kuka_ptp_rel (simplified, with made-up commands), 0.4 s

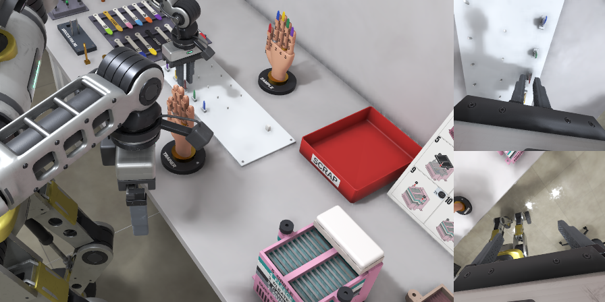R joints -6 122 36 121 -48 94 -135, 296 -274 1157, 0 0 -100, 0 -100 0, 110. L joints 97 72 -120 105 -94 67 -31, 391 376 843, 0 0 -100, -89 -45 0, 16. Torso joints 409. Base. Camera 334 -767 1758, 11 68 -72, 99 -10 6

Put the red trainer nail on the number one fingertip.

L: GRIP(0.2)
